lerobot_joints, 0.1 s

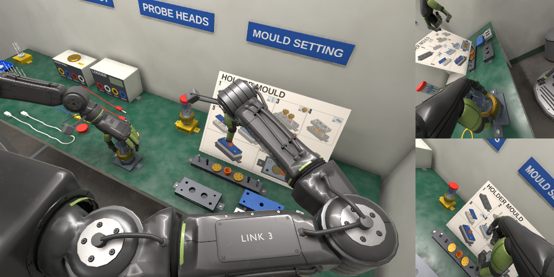R joints 99 73 -92 121 68 -69 50, 465 -291 224, 0 0 -100, 100 5 0, 28, tips 16 17 106, 16 76 108, 6 44 74, -10 41 66, -21 39 59. L joints 86 43 -108 107 97 -36 -26, 414 70 61, -1 0 -100, -14 99 0, 49, tips 16 -18 124, 21 -82 125, 3 -82 125, -13 -75 121, -28 -77 110. Torso joints 423. Camera -38 -373 738, 65 20 -73, 31 -95 2
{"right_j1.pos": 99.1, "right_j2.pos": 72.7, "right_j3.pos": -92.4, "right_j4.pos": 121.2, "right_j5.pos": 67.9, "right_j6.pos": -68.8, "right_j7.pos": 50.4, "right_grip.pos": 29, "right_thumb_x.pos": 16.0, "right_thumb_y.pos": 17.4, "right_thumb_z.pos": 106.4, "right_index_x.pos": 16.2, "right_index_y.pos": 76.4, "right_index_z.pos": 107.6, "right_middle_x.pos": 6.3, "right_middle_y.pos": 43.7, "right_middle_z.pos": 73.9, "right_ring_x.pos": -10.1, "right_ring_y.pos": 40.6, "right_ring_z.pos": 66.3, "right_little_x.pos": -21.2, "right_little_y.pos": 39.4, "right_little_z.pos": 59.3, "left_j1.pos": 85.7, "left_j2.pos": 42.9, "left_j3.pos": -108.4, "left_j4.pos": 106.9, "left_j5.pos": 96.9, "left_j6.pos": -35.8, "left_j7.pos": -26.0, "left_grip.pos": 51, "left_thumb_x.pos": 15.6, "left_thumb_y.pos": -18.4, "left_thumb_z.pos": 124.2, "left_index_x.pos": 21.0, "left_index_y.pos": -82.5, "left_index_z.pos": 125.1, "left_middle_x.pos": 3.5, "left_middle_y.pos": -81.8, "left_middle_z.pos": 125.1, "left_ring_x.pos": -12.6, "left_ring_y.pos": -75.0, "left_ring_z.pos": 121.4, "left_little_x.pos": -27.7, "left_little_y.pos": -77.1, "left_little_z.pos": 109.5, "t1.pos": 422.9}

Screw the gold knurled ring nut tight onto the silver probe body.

{"right_j1.pos": 99.2, "right_j2.pos": 72.6, "right_j3.pos": -92.3, "right_j4.pos": 121.1, "right_j5.pos": 68.0, "right_j6.pos": -68.9, "right_j7.pos": 50.4, "right_grip.pos": 29, "right_thumb_x.pos": 15.9, "right_thumb_y.pos": 17.4, "right_thumb_z.pos": 106.4, "right_index_x.pos": 16.3, "right_index_y.pos": 76.8, "right_index_z.pos": 107.6, "right_middle_x.pos": 6.3, "right_middle_y.pos": 43.7, "right_middle_z.pos": 74.0, "right_ring_x.pos": -10.2, "right_ring_y.pos": 40.6, "right_ring_z.pos": 65.8, "right_little_x.pos": -21.4, "right_little_y.pos": 39.8, "right_little_z.pos": 59.0, "left_j1.pos": 82.5, "left_j2.pos": 39.7, "left_j3.pos": -103.2, "left_j4.pos": 98.6, "left_j5.pos": 112.6, "left_j6.pos": -47.5, "left_j7.pos": -55.1, "left_grip.pos": 36, "left_thumb_x.pos": 16.2, "left_thumb_y.pos": -30.3, "left_thumb_z.pos": 122.2, "left_index_x.pos": 20.8, "left_index_y.pos": -73.2, "left_index_z.pos": 124.4, "left_middle_x.pos": 3.8, "left_middle_y.pos": -76.0, "left_middle_z.pos": 124.2, "left_ring_x.pos": -12.6, "left_ring_y.pos": -74.9, "left_ring_z.pos": 121.4, "left_little_x.pos": -27.7, "left_little_y.pos": -76.9, "left_little_z.pos": 109.5, "t1.pos": 421.9}
